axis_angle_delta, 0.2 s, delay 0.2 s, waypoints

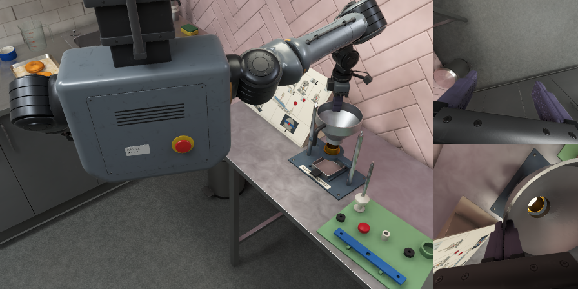R 401 -649 249, -1 0 -100, -96 28 1, 6. L 636 205 232, 0 0 -100, 0 100 0, 94. Base. Camera -749 -36 1159, 75 -10 -66, -17 -99 -3

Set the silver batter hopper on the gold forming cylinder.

right position: -0.5 0.1 -1.1; rotation: 0.03 0.37 -0.93 2.7; gripper: 0.1
left position: 0.0 0.0 0.0; rotation: -0.99 -0.11 0.02 0.1
base: 0.0 0.0 0.0
